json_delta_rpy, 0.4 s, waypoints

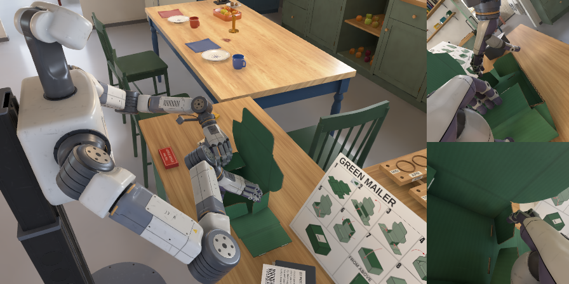R 472 -120 847, -1 0 -100, 96 -29 -1, 96, tips -21 -8 114, 21 130 107, 7 138 104, -12 131 105, -31 125 83. L 494 70 860, 2 -33 -94, -3 94 -33, 52, tips 15 -14 124, 21 -81 125, 4 -83 125, -12 -80 122, -27 -82 109. Base. Camera 123 -854 1700, 29 74 -60, 93 -38 -2

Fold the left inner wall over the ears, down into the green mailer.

{"right": {"position": {"x": 0.1, "y": 0.2, "z": -3.8}, "rotation": {"roll": 0.3, "pitch": 1.3, "yaw": 0.1}, "thumb": {"thumb_x": 0.0, "thumb_y": -0.1, "thumb_z": 0.0}, "index": {"index_x": 0.1, "index_y": 0.1, "index_z": -0.6}, "middle": {"middle_x": 0.5, "middle_y": -3.7, "middle_z": 3.6}, "ring": {"ring_x": 0.0, "ring_y": -0.1, "ring_z": 0.1}, "little": {"little_x": 0.3, "little_y": 0.1, "little_z": -0.1}}, "left": {"position": {"x": 0.5, "y": 0.2, "z": -14.6}, "rotation": {"roll": 4.3, "pitch": 0.5, "yaw": 0.1}, "grip": 0.51, "thumb": {"thumb_x": 0.1, "thumb_y": 0.1, "thumb_z": 0.0}, "index": {"index_x": -0.2, "index_y": 1.4, "index_z": 0.2}, "middle": {"middle_x": 0.0, "middle_y": 6.0, "middle_z": -0.2}, "ring": {"ring_x": 0.0, "ring_y": -0.2, "ring_z": 0.0}, "little": {"little_x": 0.0, "little_y": -0.2, "little_z": 0.0}}, "base": {"forward": 0.0, "left": 0.2, "turn_left": 0.0}}
